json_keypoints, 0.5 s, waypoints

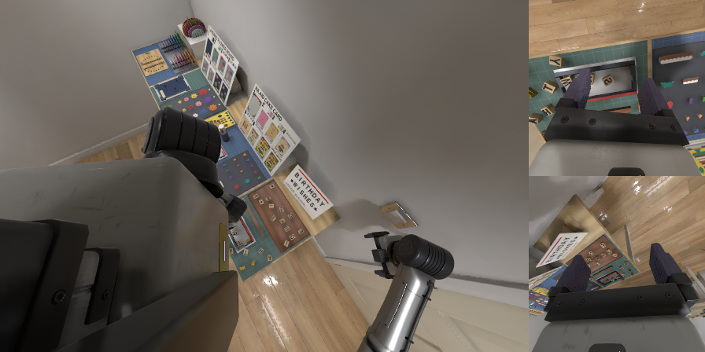R 518 8 1169, 0 0 -100, 0 -100 0, 94. L -8 190 947, -42 -6 -91, -13 99 0, 75. Base. Head 85 68. Camera 165 57 1776, 3 37 -93, 100 -9 0
{"right": {"points": [517.5, 8.2, 1288.7, 517.6, 65.0, 1168.7, 517.6, -49.0, 1168.8]}, "left": {"points": [42.2, 196.3, 1056.2, -14.1, 236.8, 947.3, -1.4, 142.4, 947.3]}, "base": [0.0, 0.0, 0.000], "head": [1.484, 1.186]}

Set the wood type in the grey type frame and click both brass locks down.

{"right": {"points": [517.6, 8.2, 1288.5, 517.6, 65.1, 1168.5, 517.6, -48.9, 1168.5]}, "left": {"points": [40.6, 125.1, 1011.1, 29.6, 182.5, 902.3, -14.2, 144.2, 902.1]}, "base": [-0.1, 0.2, 0.000]}
